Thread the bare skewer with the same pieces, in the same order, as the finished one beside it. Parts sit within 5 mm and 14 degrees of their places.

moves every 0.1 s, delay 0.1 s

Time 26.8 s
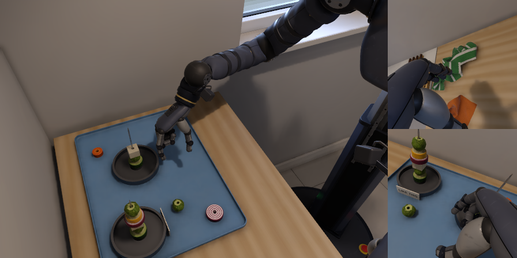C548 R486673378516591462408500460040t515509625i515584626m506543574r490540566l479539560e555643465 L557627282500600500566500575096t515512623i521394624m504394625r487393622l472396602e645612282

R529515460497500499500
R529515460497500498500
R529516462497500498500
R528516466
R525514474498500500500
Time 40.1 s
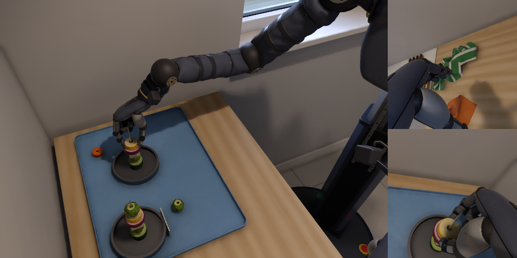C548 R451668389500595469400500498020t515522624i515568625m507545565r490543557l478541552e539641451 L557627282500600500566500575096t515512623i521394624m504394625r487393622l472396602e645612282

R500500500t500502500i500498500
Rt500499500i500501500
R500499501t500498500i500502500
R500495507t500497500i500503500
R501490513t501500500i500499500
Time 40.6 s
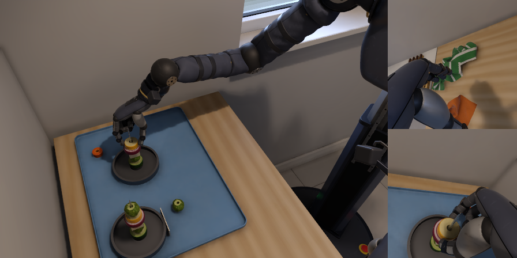C548 R451667390500595469400500498023t515519625i515571626m507545565r490543557l478541552e539641452 L557627282500600500566500575096t515512623i521394624m504394625r487393622l472396602e645612282

R505487517t500496500i500505500m500500502r500499502l500500501
R512487516t500497500i500506500m500499505
R523488509499501500500t500498500m500500506r500497504l501497503
R533491499498502500500m500500506r500497504l501497503
R538501484496502500500m500500504l501498503
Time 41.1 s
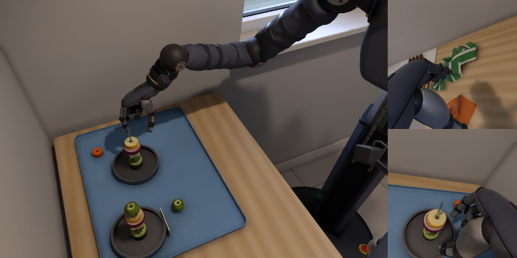C548 R460661395499595467400499500029t515517625i515577626m507544571r490540561l479538555e546642459 L557627282500600500566500575096t515512623i521394624m504394625r487393622l472396602e645612282

R536509471495503500500r500500502
R530516462495503499500m500499501r500500502l500500501
R524521459495503500500l500500501
R520525458495503500500r500500502
R518526458495503500500l500501501
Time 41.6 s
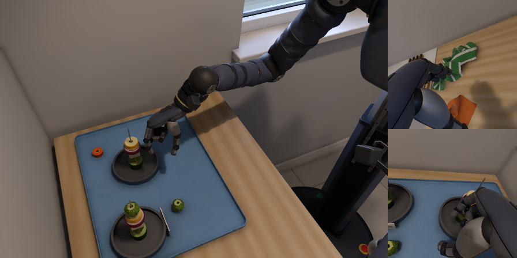C548 R476670376497591459400500506029t515517625i515577626m507543574r490539564l479538558e558651448 L557627282500600500566500575096t515512623i521394624m504394625r487393622l472396602e645612282

R517527460495502500500r500501501
R516527463496502500500r500501501l500501501e516508476
R514524472e513505483
R512518482499501500500l500500501e507502493
R507510492e502501500
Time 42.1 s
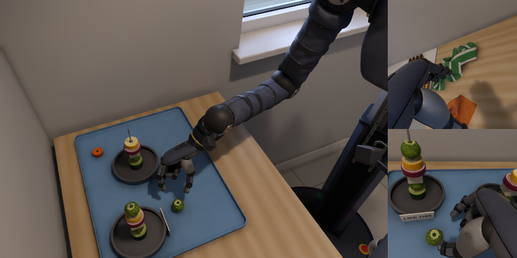C548 R484683358496589454400500509029t515517625i515577626m507543574r490540566l478539559e566655437 L557627282500600500566500575096t515512623i521394624m504394625r487393622l472396602e645612282

hold
R500500500
hold
R500500499
R500504496
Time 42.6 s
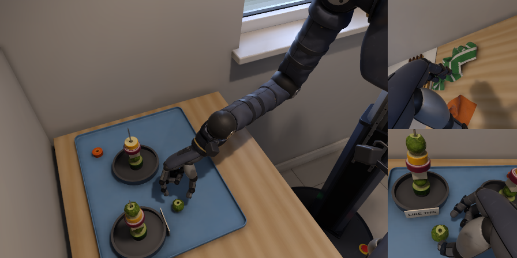C548 R485684357496588454400500509029t515517625i515577626m507543574r490540566l478539559e566655437 L557627282500600500566500575096t515512623i521394624m504394625r487393622l472396602e645612282

R500509493t500505500i500495500
R499513493i500494500
R499515494t500505500i500494500e497499501
R500514497t500505500i500494500e496499504
R500511500t500504500i500494500
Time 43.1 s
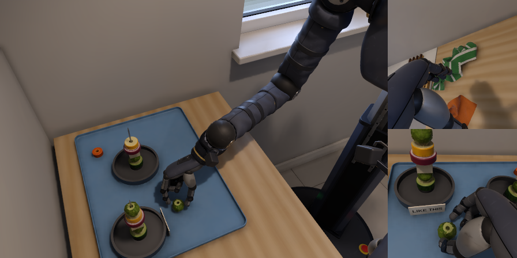C548 R485691354496588454400500509019t515522625i515570626m507543574r490540566l478539559e565655435 L557627282500600500566500575096t515512623i521394624m504394625r487393622l472396602e645612282

Rt500505500i500494500
Rt500502499i500497499
Rt500506498i501494498m500500499r500500498l501501499
R500501500t500507498i501494498m500500497r500500497l501501497
R500499500i501494499r500500497
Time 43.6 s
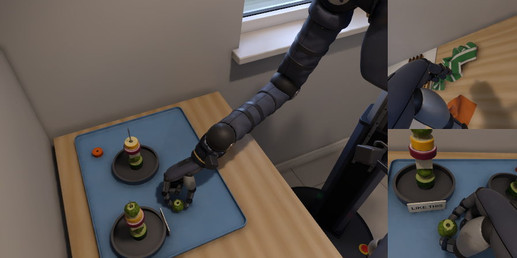C548 R485692354496588453400500509015t515525624i515566625m507543572r490540564l479539558e565655435 L557627282500600500566500575096t515512623i521394624m504394625r487393622l472396602e645612282

R499491500t500507499m500500497r500500497l500500498
R497482503i501494499m500500497r500500497l500500498
R491471510500499500500i501493498m500500497r500500497l500500498
R484462518m500500497l500501498
R478457523499498500500t501507499m500500497r500501498l500501498
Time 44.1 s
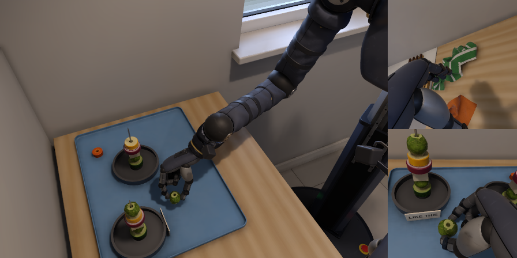C548 R481681358496588454400500508014t515526624i516565625m507543567r490540560l479540554e561654438 L557627282500600500566500575096t515512623i521394624m504394625r487393622l472396602e645612282

R476457525499497500500e472487521
R475457526500496500500m500501498r500501498l500501498
R474458527500496500500
R472462530500497500500
R469467533500497500500r499501499
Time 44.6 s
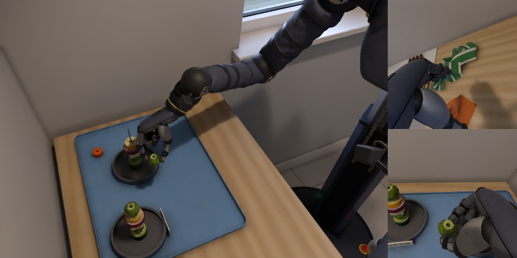C548 R467658373499588453400500502013t515526624i516565625m507544565r490541558l478541552e545645449 L557627282500600500566500575096t515512623i521394624m504394625r487393622l472396602e645612282

R468471534500497500500
R469475534500498500500
R475484528500499500500
R482492519
R491497509
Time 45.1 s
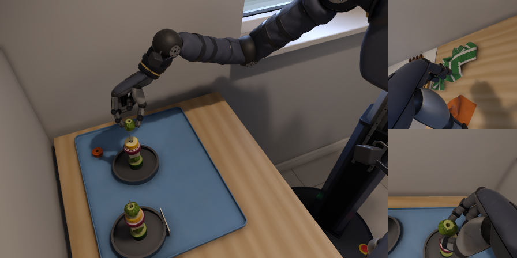C548 R452647389501588453400500498013t515526624i516565625m507544565r490542557l478541552e536637456 L557627282500600500566500575096t515512623i521394624m504394625r487393622l472396602e645612282

hold
R500500500
hold
R500501500
R501505500
R502510500
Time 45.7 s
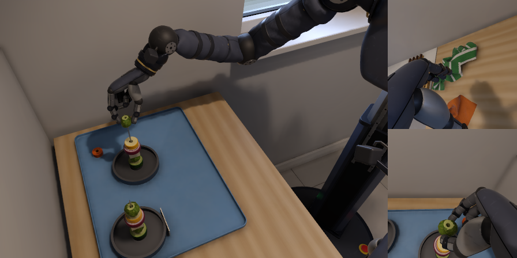C548 R451647389501588453400500499013t515526624i516565625m507544565r490542557l478541552e536637456 L557627282500600500566500575096t515512623i521394624m504394625r487393622l472396602e645612282

R501512500
R500514500
R500521500
R500527500
R501524500
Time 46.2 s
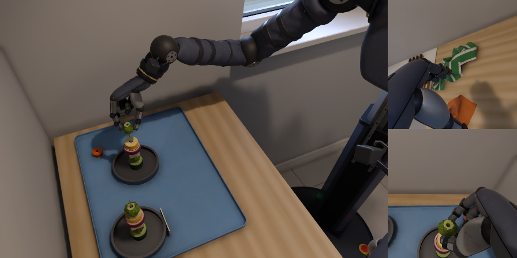C548 R451656389501588453400500499013t515527624i516565625m507544565r490542557l478541552e540640456 L557627282500600500566500575096t515512623i521394624m504394625r487393622l472396602e645612282

R501518500
R500510500
hold
hold
hold
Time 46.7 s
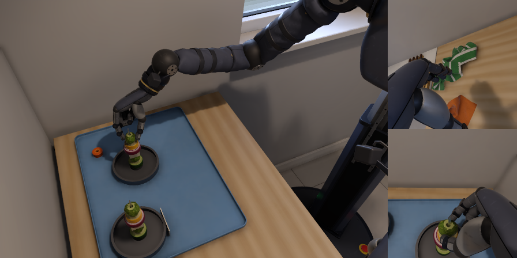C548 R451663389501588453400500499013t515527624i516565625m507544565r490542557l478541552e541641455 L557627282500600500566500575096t515512623i521394624m504394625r487393622l472396602e645612282

hold
Rt501505499i500496499
R500500500t500502500i500499500
Rt500499500i500501500
R501499502t500498500i501502500
R501495507t500497500i500503500
R501491513t500496500i500504500
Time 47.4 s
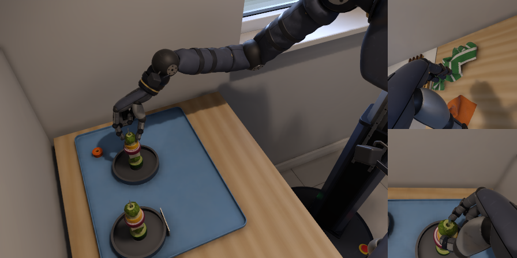C548 R451662390501588453400500499016t515525624i516567625m507544565r490542557l478541552e542641456 L557627282500600500566500575096t515512623i521394624m504394625r487393622l472396602e645612282

R504488518t500489500i500512500m500499504r500498503l500500502
R511487521t500488500i500513500m500500506r500498506l500500503
R524489520m499500506l501498505
R536492518m499500505l500499503
R543496513m500500504r500500502
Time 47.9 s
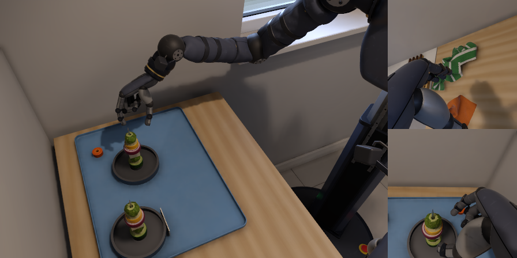C548 R459657400500588453400500499036t515512624i516581625m506544571r490540563l478540556e550640466 L556627282500600500566500575096t515512623i521394624m504394625r487393622l472396602e645612282

R542498509r500500502l500500502
R533498507m500500501r500500502
R521498506r500500502
R510499504l501500501
hold
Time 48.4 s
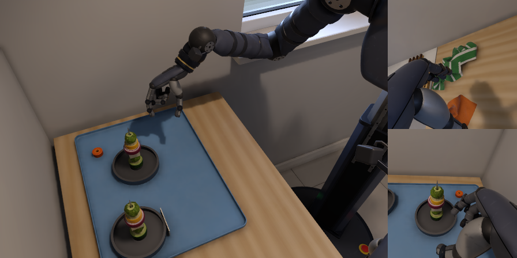C548 R476655405500588453400500499037t515511624i516582625m506544574r490540565l478540558e563642471 L557627282500600500566500575096t515512623i521394624m504394625r487393622l472396602e645612282

Rl501499501
hold
hold
hold
hold
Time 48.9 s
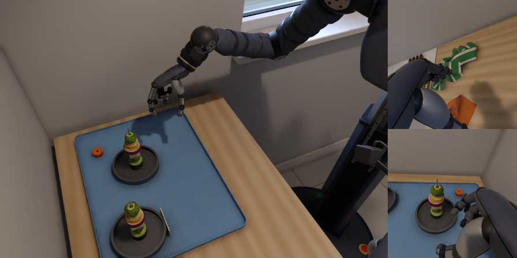C548 R476655405501588453400500499037t515511624i516582625m506544574r490540566l479539559e563642471 L557627282500600500566500575096t515512623i521394624m504394625r487393622l472396602e645612282

hold
hold
hold
hold
hold
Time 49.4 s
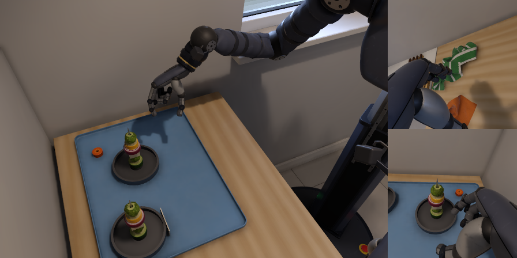C548 R476655405501588453400500499037t515511624i516582625m506544574r490540566l479539559e563642471 L557627282500600500566500575096t515512623i521394624m504394625r487393622l472396602e645612282

done
